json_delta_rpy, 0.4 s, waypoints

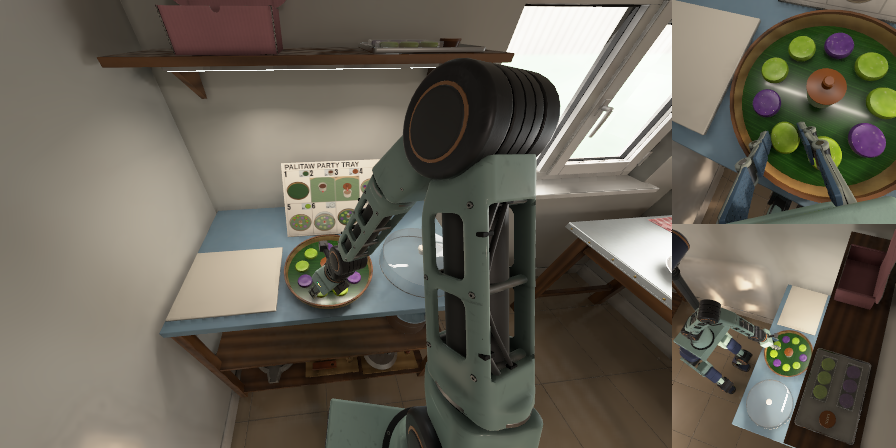R 406 239 31, 27 30 -91, 74 -68 0, 47. Camera 4 144 673, 74 8 -66, 11 -99 0

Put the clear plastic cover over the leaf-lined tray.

{"arm": {"position": {"x": -0.2, "y": 0.0, "z": 0.0}, "rotation": {"roll": 0.0, "pitch": -0.4, "yaw": 0.0}, "grip": 0.44}}
